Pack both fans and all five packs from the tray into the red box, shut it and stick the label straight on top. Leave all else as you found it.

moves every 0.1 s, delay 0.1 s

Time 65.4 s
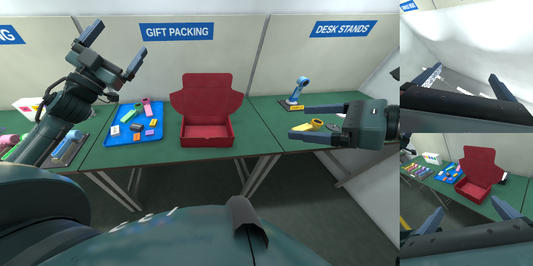C545 R561556314439549563569493572110e606592241 L454516351553448567419445521110e381582266

L540515474527502532500
L540523476525501533500e503503502
L539531479524501533500
L535538482522502533500e503504502
L531544485521502534500e503503502
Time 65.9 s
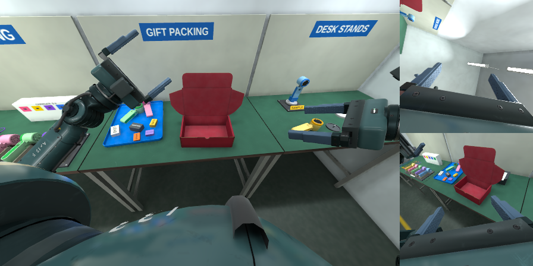C545 R561556314439549563569493572110e606592241 L473528340580461546461408490110e383584266

L526548488520501534500e503502502
L520551492519501533500e503502502
L514552496517501533500e502502502
L509553499515501532500e502502503
L503551502514500531500e502502502
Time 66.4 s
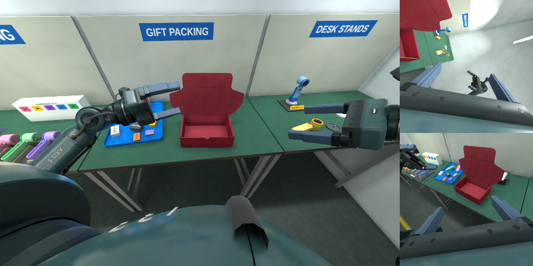C545 R561557314439549563569493572110e606592241 L484554336593502537519412457110e384586267

L498549504512500530500e502502502
L493546506511499529500e502502502
L489543508510499528500e502502502
L486538508509499526500e502502502
L484534509508498524500e502501501
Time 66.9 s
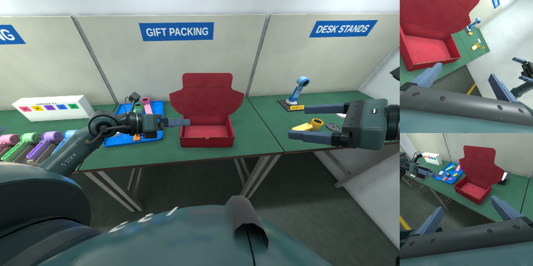C545 R561557314439549563569493572110e606592241 L480579339581541542559444441110e386588268

L483531509507498522500e502502501
L482526509506498520500e502501502
L482522508505497518500e502501502
L483518507505497517500e502501502
L484515506504498515500e502501502
